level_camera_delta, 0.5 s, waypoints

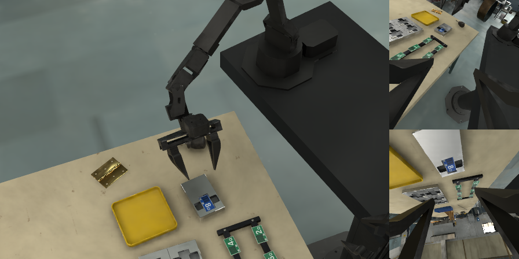R -29 1179 799, 26 73 -64, 91 3 41, 66. L 292 1122 594, -60 53 60, 69 -2 72, 66. Camera 1291, -3 79 62, 100 4 0

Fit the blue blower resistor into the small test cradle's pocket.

R496484510500499500500 L500500500
